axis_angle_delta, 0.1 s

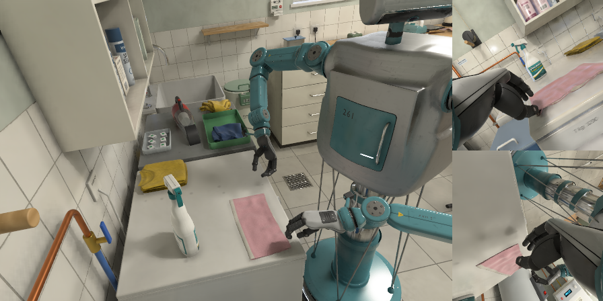R 341 -235 916, 81 46 -37, -58 50 -64, 27, tips 16 26 125, 21 68 125, 4 68 125. L 429 59 902, 39 -42 -82, -79 29 -53, 22, tips 15 -28 124, 21 -65 125, 4 -66 125. Base. Camera 821 461 1555, -38 -76 -53, -86 50 -10

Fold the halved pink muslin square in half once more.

right position: 0.0 0.0 0.0; gripper: 2.6; thumb: 0.0 -0.1 0.0; index: 0.0 0.0 0.0; middle: 0.0 0.0 0.0
left position: -0.5 0.2 0.4; rotation: 0.39 0.89 -0.24 2.1; gripper: 2.2; thumb: 0.0 0.1 0.0; index: 0.0 -0.1 0.0; middle: 0.0 0.0 0.0
base: 0.0 0.0 0.0
